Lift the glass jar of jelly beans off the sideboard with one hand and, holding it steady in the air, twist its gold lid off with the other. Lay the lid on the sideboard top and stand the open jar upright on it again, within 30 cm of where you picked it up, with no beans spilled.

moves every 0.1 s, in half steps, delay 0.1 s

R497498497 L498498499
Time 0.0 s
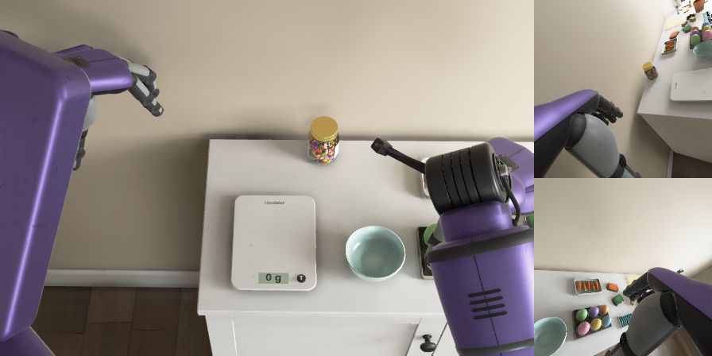C556 R584782416500600500572500569168t526482716i537682718m507683719r478684713l451681680e575755279 L421807481500600500428500431168t526519716i537318718m507317719r478316713l451319680e288793455

hold
Ri501500500m501500500r500482502l500496502
Ri503500500m502500500r501428488l503461511
Ri504500500m503500500r503397448l510407492
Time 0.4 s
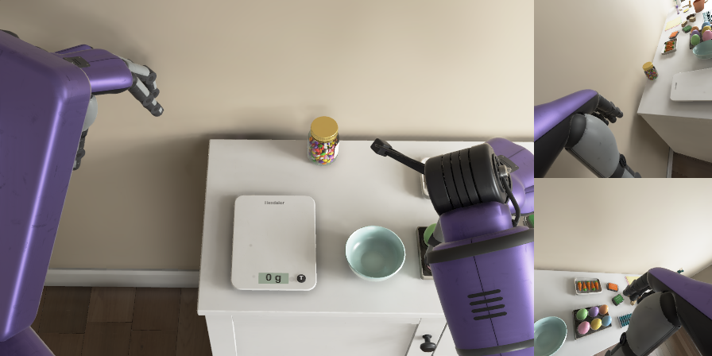C556 R583782416500600500572500569168t526482716i537682718m507683719r478673714l451678682e575755279 L421807481500600500428500431168t526519716i537318718m507317719r478316713l451319680e289793455

Rm503500500r504412407l513394444
Rr504460419l509432421
Rr502492457l503480437
Rl500500476
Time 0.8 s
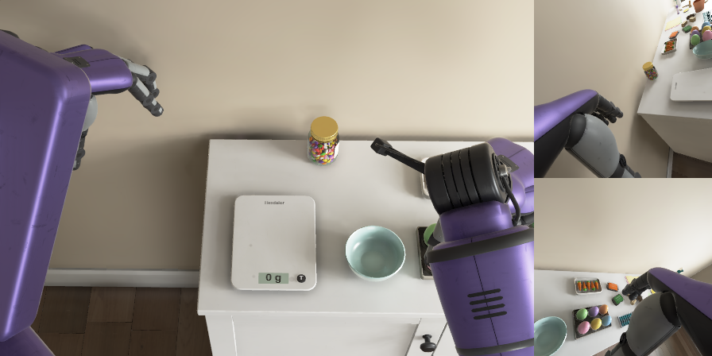C556 R583782416500600500572500569168t526481716i541682718m511683719r482570622l463566622e575755279 L421807481500600500428500431168t526519716i537318718m507317719r478316713l451319680e289793455

Rr500500496l500503492
Rl501502495 Li499500500m500503500
Li496500500m500534497r500518502l500504502
Li493500499m501577474r501572489l503539511
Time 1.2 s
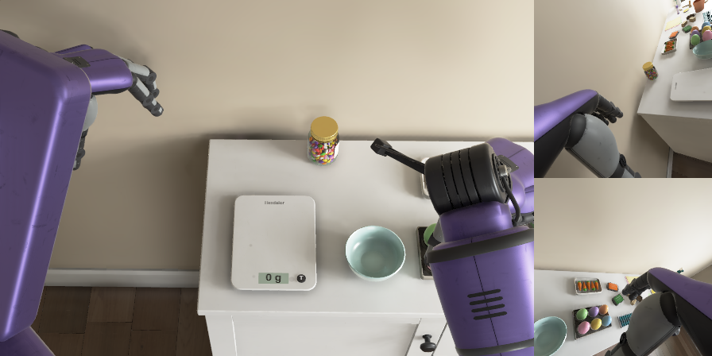C556 R583782416500600500572500569168t526481716i541682718m511683719r483570616l463569606e575755279 L421807481500600500428500431168t526519716i536318718m507319719r478316713l451319680e289793455

Li491500499m503595433r503603448l510593492
Rl500500499 Lm503568425r504588407l513606444
Lm503529446r504541419l509569421
Lr502508457l503520437
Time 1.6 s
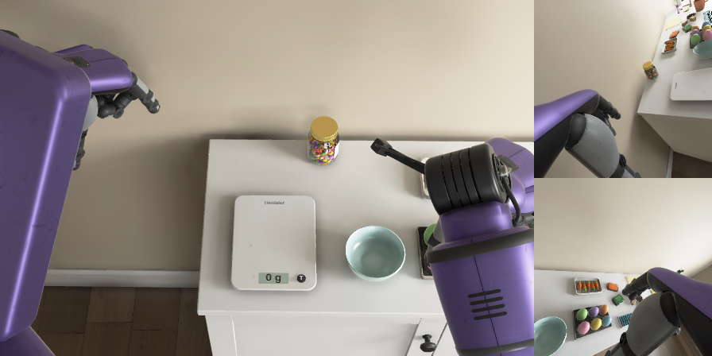C556 R583782416500600500572500569168t526481716i541682718m511683719r483570615l463569605e575755279 L421807481499600500428500431123t526519716i527318717m510421648r482429641l462428651e289793455

Lm501502489l500500476
Lm500500492r500500496l500497492
Lr500499497l501498495
R495500503502500501500t500506502i501490501m500493500 L505498497500502500500t500494501i500514502
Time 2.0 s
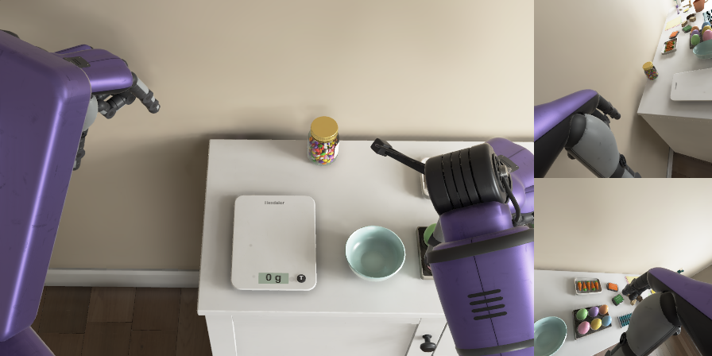C556 R583782416500600500572500569168t526481716i541682718m511683719r483570615l462569604e575755279 L421807481500600500428500431122t526519716i527318717m511424631r483430617l462433608e289793455

R486508518507502504500t500512502i501485501m500488500 L522494496500508500500t500488501i500519502
R474518534513504509500i500486500m500488500 L542490495500514500500t500488501i500517501
R463528549518506512500t500512500i500489500m500488500 L562484492500518500500t500487500i500512500l500500499
R455532557521506515500t500509499i500488500m500488500 L574480489499522498500t500487500i500512500
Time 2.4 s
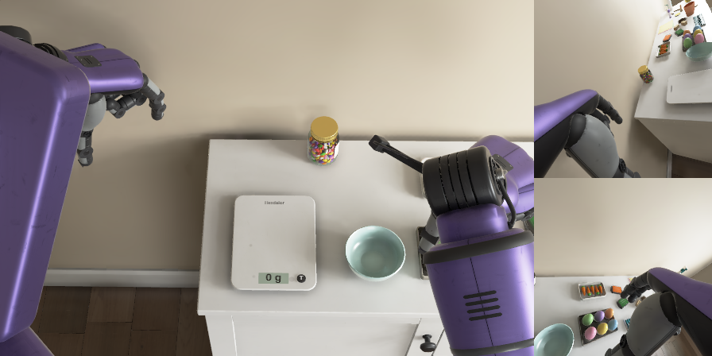C556 R578786423494599508574499567147t526494718i541665719m511669719r483570615l462569604e572760281 L429806480498600500422499438097t527505718i527339719m511424630r483430615l463432605e298793461

R454534560522508515500t500509499i500487500m500488500 L578478490499524496500t500487500i500513500
R454534560524508514500t500511500i500488500m500488500 L576478490501524496500t500487500i500513500
R452536560524508514500t500513500i500488500m500488500e461554516 L576480488500524494500t500487500i500512500
R452534560526508514500t500513500i500488500m500488500e459552517 L577480488498524494500t500488500i500512500
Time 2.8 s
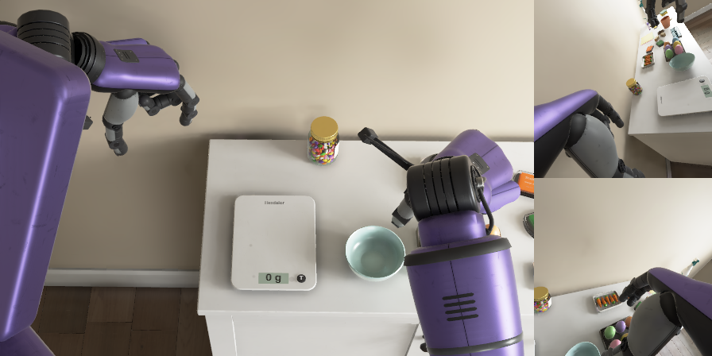C556 R569792436484596522577499564121t527506718i541651719m511656719r483570615l462569604e567769283 L444802479497600501413498451075t527490718i527354719m511424630r483430615l463432604e311793467

R454534560526508514500t500511500i500495500m500488500e455556516 L577480488498522492500t500489500i500512500
R452536560525508516500t500511500i500495500m500495500e451558519 L576480490498522492500t500489500i500511500
R452536560525508516500t500504500m500495500 L576480488500524492500t500489500i500505500
R452534560526508514500t500503500m500497500 L578478490500524494500t500490500i500503500
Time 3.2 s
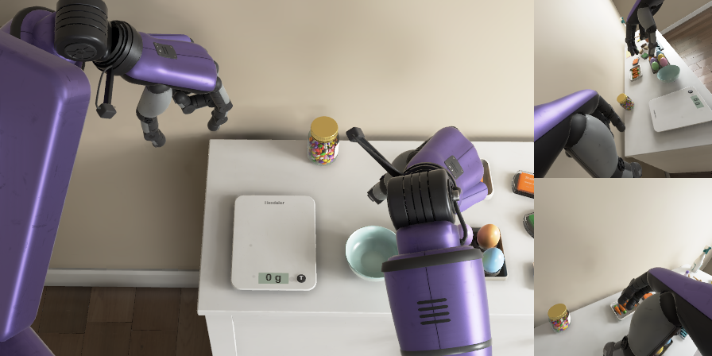C556 R559799450474589538580499560096t527521718i541642719m511644719r483570615l462569604e558779286 L461799477497600500406497467053t527476717i527368719m511424630r483430615l463432604e328792473

R449536559526510514500m500498500 L577480488500522494500t500501500i500503500
R452538560527510516500t500507500i500496500m500496500r500501497l501500497 L577480488500522492500t500495500i500511499m500500496r500500497l501500497
R450538561527510516500t500501500i500499500m500499500r500500501l501500500e433554522 L576480488500522492500i500501500m500499500r500500501l501500500
R452538560526510514500t500501500i500501500r500500501e432550524 L576480488498522492500t500490499i500506499m500500499r500500499l501500499
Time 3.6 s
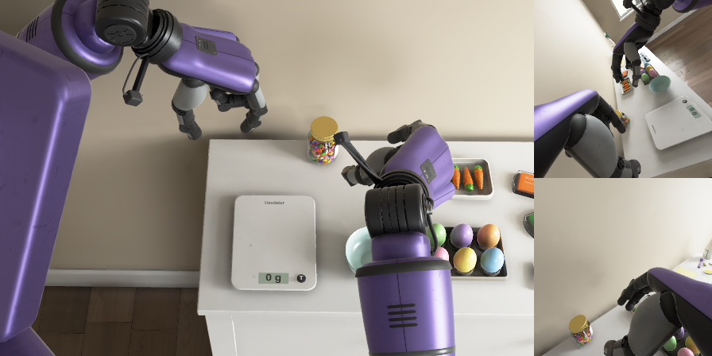C556 R548807465466578553583499555088t527525718i541638719m511640719r483571614l463569603e546791289 L478795475497600500401497485044t527470718i527375719m511424628r483430614l463432603e345788477

R452538560526510514500i500502500e425550528 L578480490500522492500t499498500i499495500m500500503r500500502l500500502
R453536556524510514500e423548530 L572482489500520492500t500501500
R457530549522510513500e429540529 L558482491500516492500l500500501
R468522535517510508500e444528525 L539488492500510494500t500501500
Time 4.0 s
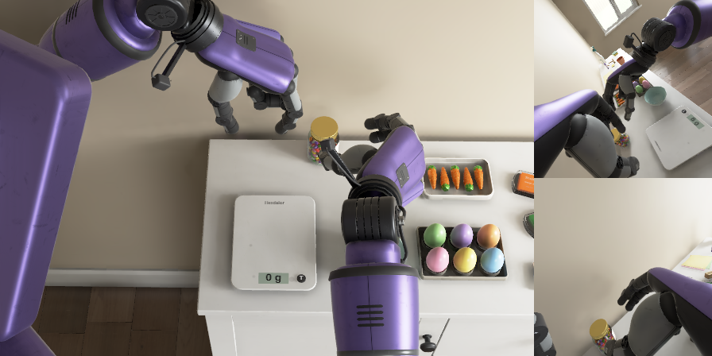C556 R538814479460564566586500551090t527524718i541640719m511640719r483570615l463569604e533801293 L494792473497600500400497502042t526466717i526371719m511424630r483430615l463432605e361784479

R483510515e468514521 L519492493500504494500
Re486502516 L503496497
hold
hold
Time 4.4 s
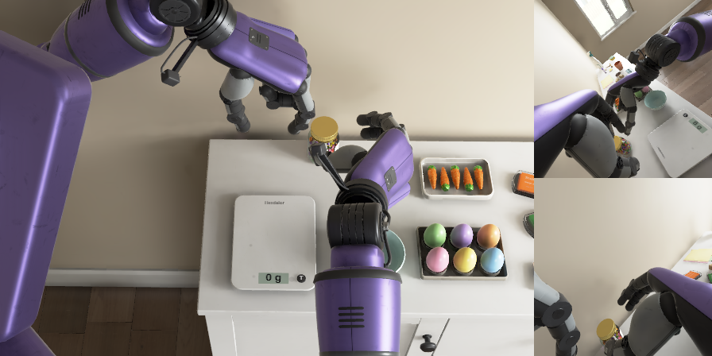C556 R535816482461559571587500548090t527524718i541640719m511640719r483570616l463569604e525805294 L498791473498600500400498505043t526466717i526370719m511424630r483430616l463432605e366782479

hold
L499498498
R498496499
L497496497
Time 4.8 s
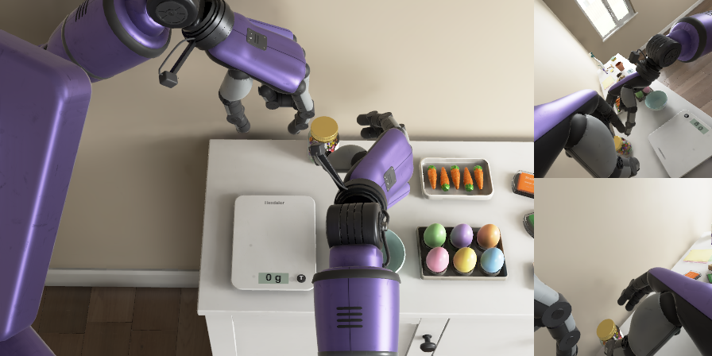C556 R535816482461559571588500548090t527524718i541640719m511640719r483570616l463569604e525806294 L498791473500600500400500505043t526466717i526370719m511424630r483430616l463432605e365783479

R498496499
hold
hold
R488510516
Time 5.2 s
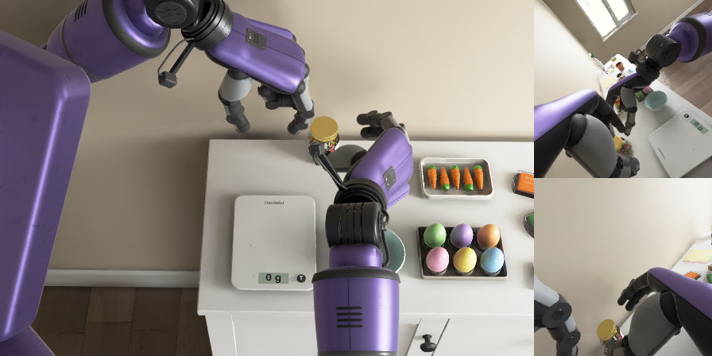C556 R535816482461559571588500548090t527524718i541640719m511640719r483570616l463569604e525806294 L498791473500600500400500505043t526466717i526370719m511424630r483430616l463432605e365783479

R478524535
R471534547501500502500
R472536544
R476544535
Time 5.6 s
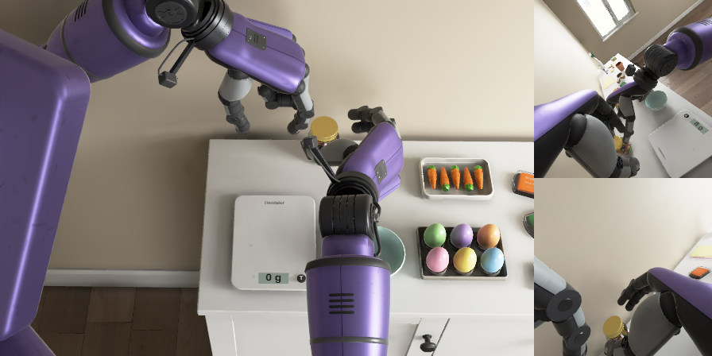C556 R531821490460558570587501549090t527524718i541640719m511640719r483570616l463569604e521805300 L498791473500600500400500505043t526466717i526370719m511424630r483430616l463432605e365783479

R480550528
R488560516e478500526
R493560506
R499552498
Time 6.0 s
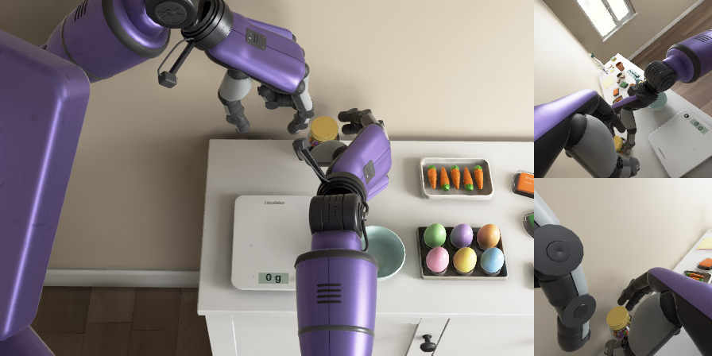C556 R528833496460559570587501549090t527524718i541640719m511640719r483570616l463569604e516806305 L498791473500600500400500505043t526466717i526370719m511424630r483430616l463432605e365783479

R497536497
R497522497
R497512497
R499506496
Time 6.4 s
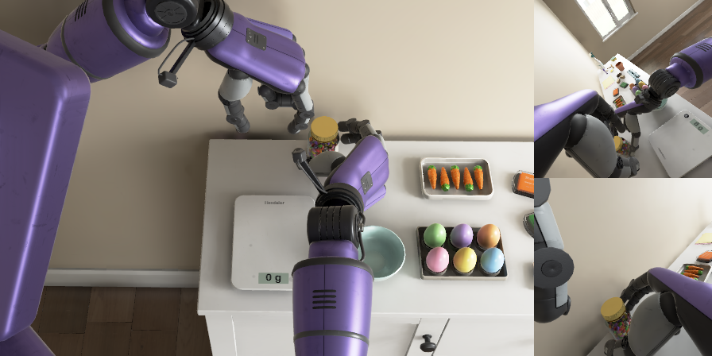C556 R528840496460558571587500549090t527524718i541640719m511640719r483570616l463569604e513808304 L498791473500600500400500505043t526466717i526370719m511424630r483430616l463432605e365783479

hold
R498500499
hold
hold
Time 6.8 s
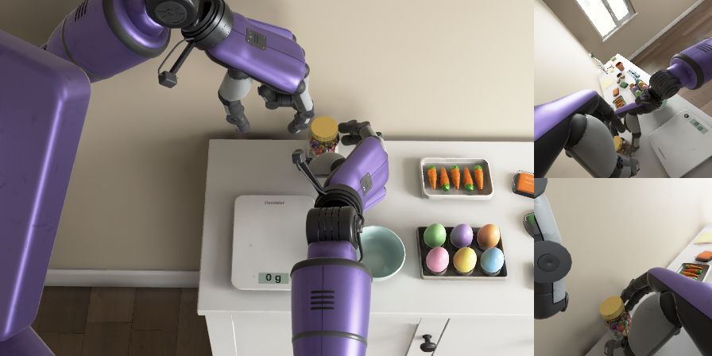C556 R528841496461558571588500548090t527524718i541640719m511640719r483570616l463569604e512808304 L498791473500600500400500505043t526466717i526370719m511424630r483430616l463432605e365783479

hold
hold
R495498497
hold
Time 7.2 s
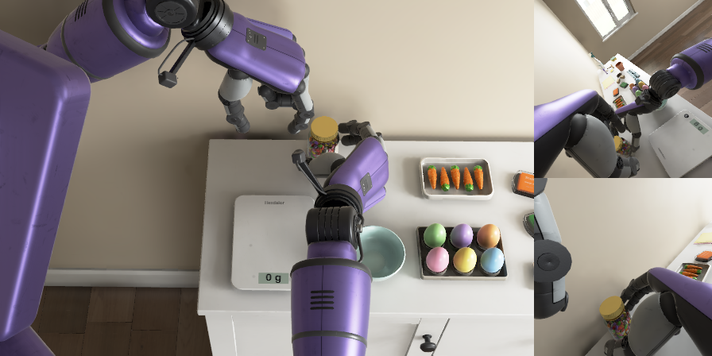C556 R528841496461558571588500548090t527524718i541640719m511640719r483570616l463569604e512808304 L498791473500600500400500505043t526466717i526370719m511424630r483430616l463432605e365783479

hold
hold
Rt500505500i500495500m500495500
hold
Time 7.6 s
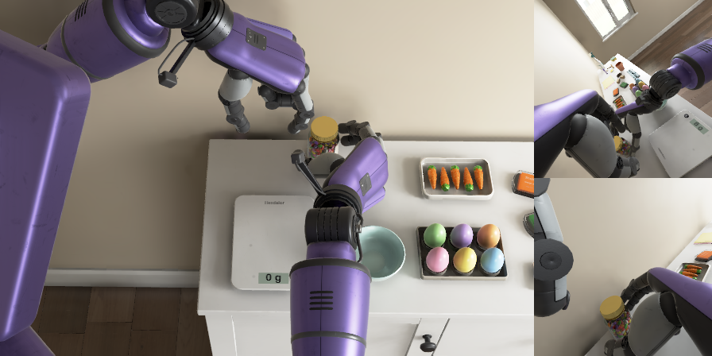C556 R528841496461558571588500548089t527524718i541639719m511639719r483570616l463569604e512808304 L498791473500600500400500505043t526466717i526370719m511424630r483430616l463432605e365783479

Rt500505500i500495500m500495500
Rt500504500i500495500m501495500
Rt500504500i500495500m501495500
Ri500495500m500495500
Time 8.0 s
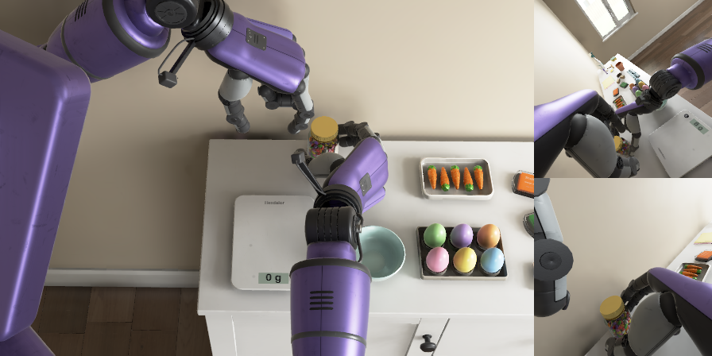C556 R528841496461558571588500548077t527530718i541633719m511633719r483570616l463569604e512808304 L498791473500600500400500505043t526466717i526370719m511424630r483430616l463432605e365783479

Rt499504500i500495500m500495500
Rt499504500i500495500m500495500
Rt500504500i500500499m500500499
R498498499t500504500i500502500m500502500
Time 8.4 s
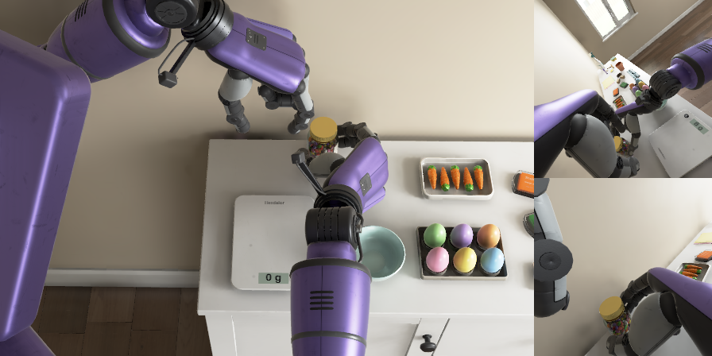C556 R528841496461558571588500548066t526534718i541627719m511627719r483570616l463569604e512808304 L498791473500600500400500505043t526466717i526370719m511424630r483430616l463432605e365783479

Rt500504500
Rt500504500
Rt500502500i500499500m500499500
Rt501509498i500495499m500495499r500500497l500500497
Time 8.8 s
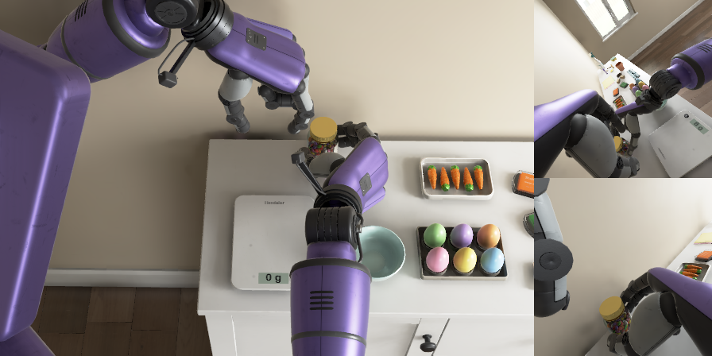C556 R528841496461558571588500548066t526538718i541630719m511630719r483570616l463569604e512808304 L498791473500600500400500505043t526466717i526370719m511424630r483430616l463432605e365783479

Rt501518496i499491498m499491497r500500495l501500495
Rt502524495i499488498m499488497r500500495
R498490499r500500495l501501496
R498480499t502523495i499488498m500488497r500501495l501501496
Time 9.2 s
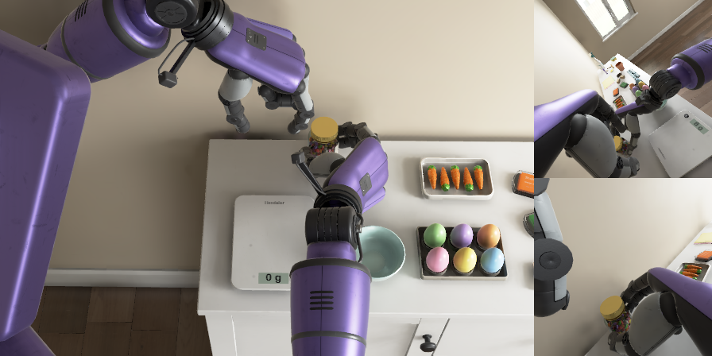C556 R528841496461559571588500548060t526541717i541627719m511627719r483570611l463569600e512808304 L498791473500600500400500505043t526466717i526370719m511424630r483430616l463432605e365783479

R498462499t502524495m500488497r500501495l501501496
R498442499r500501495l501501496e526478520
R501426496500496500500r499501495l500501496e541472516 L509494496500504500500
R507418488500492500500e557466512 L530490494500510500500
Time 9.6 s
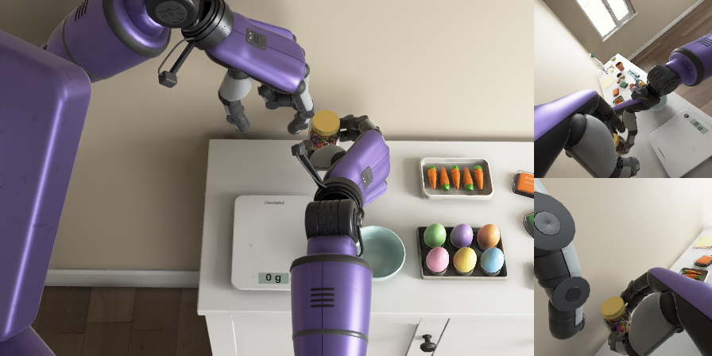C556 R528832496461558571588500548059t525541717i542627719m511626719r483571605l463570595e513808304 L498791473500600500400500505043t526466717i526370719m511424630r483430616l463432605e365783479

R524426475500486500500i498488498r499501496l500501496e581456495 L556486492500516500500
R543446458500478500500e611442475 L577482488500522500500
R555470442500472500500m500492498r500502497l500501497e629430456 L588478487501526498500
R563482434501468502500 L592476486501526496500
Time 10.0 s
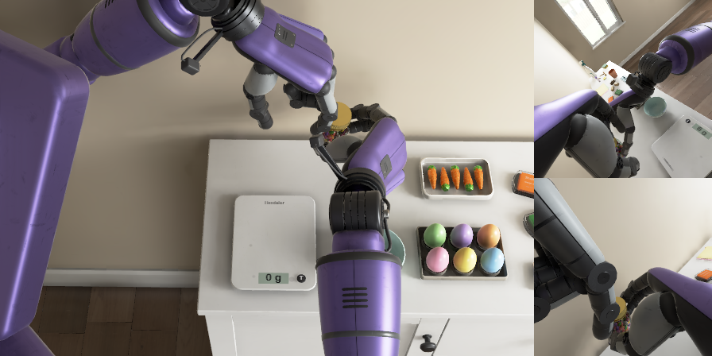C556 R534820489455559567583500556057t525542717i541627719m511624718r483571600l462572590e526802301 L511788471498600499402498520043t526466717i526370719m511424630r483430616l463432605e376778479

R565488433501468504500t504523495i499487498r500503498l500501499e608428455 L590476487501526496500
R569488432501470504500e567454470 L590476489502524493500
R562488436501472502500e541468483 L590476487502524493500
R554486445501476502500e536466495 L590476487502524491500
